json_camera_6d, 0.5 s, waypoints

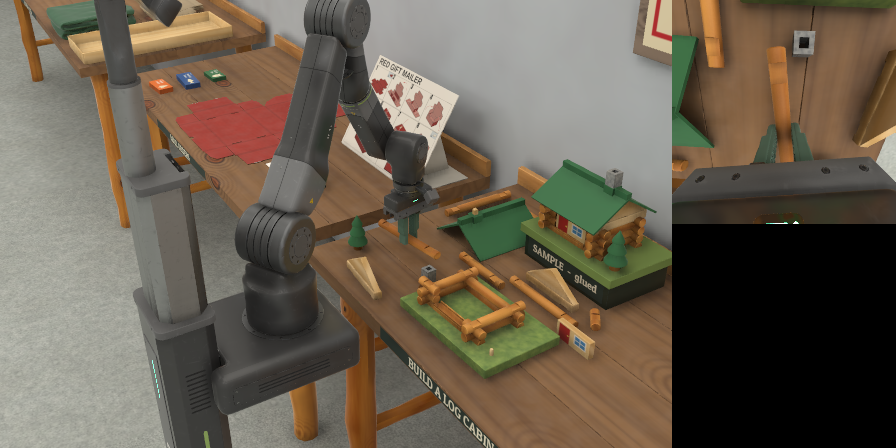R 170 30 1891, 5 86 50, -80 34 -50, 19. Base. Camera 1036, -4 -86 -50
{"arm": {"position": [0.170, 0.030, 1.891], "rotation": [0.604, 0.376, -0.703, -0.796, 0.337, -0.503], "gripper": 0.019}, "base": [0.000, 0.000, 0.000]}

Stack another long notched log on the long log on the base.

{"arm": {"position": [0.242, 0.049, 1.772], "rotation": [0.555, 0.397, -0.731, -0.831, 0.309, -0.463], "gripper": 0.000}, "base": [0.000, 0.000, 0.000]}
